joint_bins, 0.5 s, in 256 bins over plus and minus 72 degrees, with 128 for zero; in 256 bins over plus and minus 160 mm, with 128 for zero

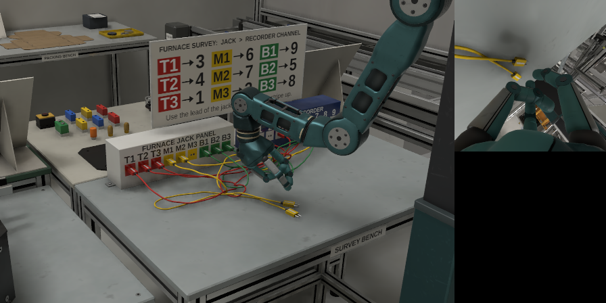R joints -25 16 88 -1 -107 164, 348 93 59, -53 -45 -72, -55 -46 70, 22, tips 0 29 105, 12 7 152, -13 7 153. Torso joints 783. Base. Camera -703 1017 730, 76 -53 -39, -56 -82 3

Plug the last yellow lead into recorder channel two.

128 127 126 128 131 129 38 128 129 130 128 128 128 128 128 128 128 128 128 128
